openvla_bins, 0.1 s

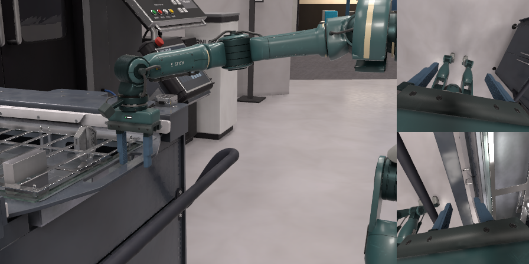R -144 64 1169, 0 97 26, -93 -9 36, 52. L 486 -80 862, 0 97 25, -93 -9 36, 110. Camera 411, 0 -97 -25

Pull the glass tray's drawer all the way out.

128 131 129 128 128 128 119 128 128 128 128 128 128 255
